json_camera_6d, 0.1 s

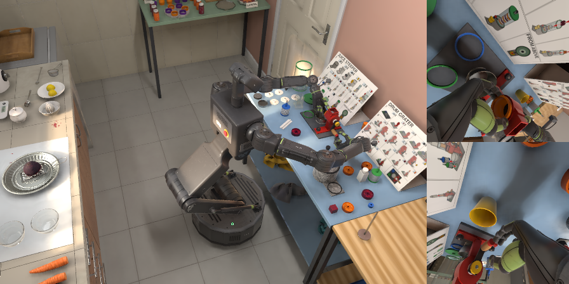R 732 -34 2101, -27 -65 71, -18 76 63, 29, tips 15 25 124, 24 69 126, 6 69 126, -10 40 66, -21 40 59. L 699 -181 2193, 29 71 -64, -16 -63 -76, 49, tips 14 -15 124, 24 -79 126, 6 -80 125, -10 -43 56, -22 -42 51. Base. Camera 1569, 0 -69 -72
{"right": {"position": [0.732, -0.034, 2.101], "rotation": [0.945, -0.046, 0.323, -0.177, 0.759, 0.626], "gripper": 0.029, "thumb": [0.015, 0.025, 0.124], "index": [0.024, 0.069, 0.126], "middle": [0.006, 0.069, 0.126], "ring": [-0.010, 0.040, 0.066], "little": [-0.021, 0.040, 0.059]}, "left": {"position": [0.699, -0.181, 2.193], "rotation": [0.943, -0.326, 0.073, -0.158, -0.627, -0.763], "gripper": 0.049, "thumb": [0.014, -0.015, 0.124], "index": [0.024, -0.079, 0.126], "middle": [0.006, -0.080, 0.125], "ring": [-0.010, -0.043, 0.056], "little": [-0.022, -0.042, 0.051]}, "base": [0.000, 0.000, 0.000]}

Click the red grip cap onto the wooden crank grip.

{"right": {"position": [0.731, -0.039, 2.105], "rotation": [0.945, -0.052, 0.324, -0.176, 0.754, 0.633], "gripper": 0.029, "thumb": [0.015, 0.025, 0.125], "index": [0.024, 0.069, 0.126], "middle": [0.006, 0.069, 0.125], "ring": [-0.010, 0.040, 0.065], "little": [-0.022, 0.040, 0.059]}, "left": {"position": [0.699, -0.181, 2.193], "rotation": [0.943, -0.325, 0.073, -0.158, -0.628, -0.762], "gripper": 0.034, "thumb": [0.018, -0.060, 0.108], "index": [0.022, -0.056, 0.121], "middle": [0.005, -0.056, 0.117], "ring": [-0.010, -0.043, 0.056], "little": [-0.021, -0.042, 0.051]}, "base": [0.000, 0.000, 0.000]}
